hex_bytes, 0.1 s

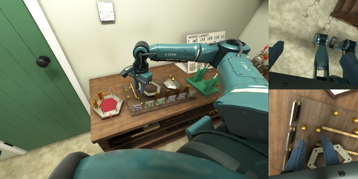R 28 364 387, 0 100 0, -71 0 70, 31. L -364 252 27, -1 100 0, 87 0 49, 110. Base. Head -29 43. Camera 484, 0 69 73, 100 0 0

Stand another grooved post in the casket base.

70077E82E7FD80D93DB8A800800800800800800000800800800800800
